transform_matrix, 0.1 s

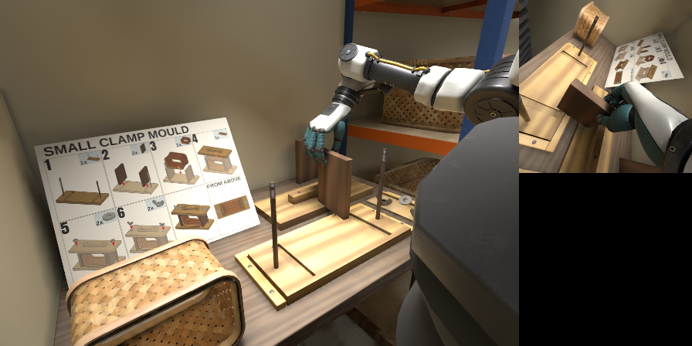R 468 -378 156, 0 0 -100, 34 94 -1, 12, tips 18 38 125, 23 65 125, 4 64 123, -12 65 122, -28 80 109. Base. Camera 120 212 379, 67 -65 -36, -71 -70 -6
matrix: -0.940 0.340 -0.005 0.468 0.340 0.940 -0.004 -0.378 0.003 -0.005 -1.000 0.156; gripper: 0.012; thumb: 0.018 0.038 0.125; index: 0.023 0.065 0.125; middle: 0.004 0.064 0.123; ring: -0.012 0.065 0.122; little: -0.028 0.080 0.109
base: 0.000 0.000 0.000

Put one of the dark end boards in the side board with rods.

matrix: -0.940 0.341 -0.003 0.468 0.341 0.940 -0.002 -0.378 0.002 -0.003 -1.000 0.156; gripper: 0.000; thumb: 0.019 0.069 0.110; index: 0.021 0.049 0.119; middle: 0.004 0.049 0.116
